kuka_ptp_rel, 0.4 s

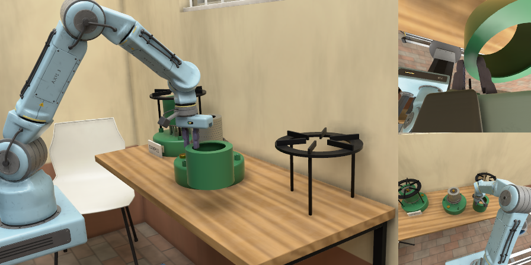R joints 38 28 32 109 -34 57 -42, 512 -116 190, 0 0 -100, 50 -86 0, 21. Torso joints 471. Base. Camera -81 -1221 533, 48 84 -24, 86 -51 -7

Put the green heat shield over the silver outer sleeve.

PTP_REL {A1 -4.61, A2 -2.69, A3 3.23, A4 -10.39, A5 -2.18, A6 15.69, A7 -1.70}
GRIP(0.1)
